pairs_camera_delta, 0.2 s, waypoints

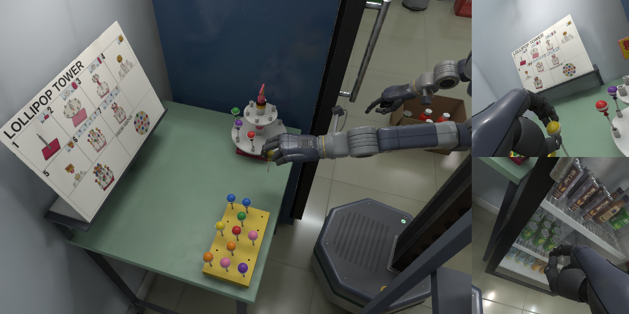R 550 -156 1201, 2 63 78, -87 -37 32, 0, tips 33 78 95, 29 110 122, 6 40 64, -10 37 59, -22 38 55. L 97 -6 895, -53 36 77, 84 28 46, 17, tips 15 -30 124, 24 -62 125, 7 -62 125, -10 -42 56, -22 -42 51. Base. Camera 1652, -1 -63 -78

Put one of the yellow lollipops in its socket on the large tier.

R: position x=+0 y=+0 z=+0 rotation rx=-0.2 ry=-0.1 rz=-0.1 thumb thumb_x=+0 thumb_y=+0 thumb_z=+0 index index_x=-1 index_y=-1 index_z=+0 middle middle_x=+0 middle_y=+0 middle_z=+0 ring ring_x=+0 ring_y=+0 ring_z=+0 little little_x=+1 little_y=-1 little_z=+1 | L: position x=+10 y=-40 z=+25 rotation rx=-0.1 ry=-2.0 rz=-1.6 grip=-15 thumb thumb_x=+1 thumb_y=-14 thumb_z=-5 index index_x=-1 index_y=+7 index_z=-2 middle middle_x=+0 middle_y=+6 middle_z=-3 ring ring_x=+1 ring_y=+1 ring_z=+1 little little_x=+0 little_y=+0 little_z=+0 | base forward=+0 left=+0 turn_left=+0.0
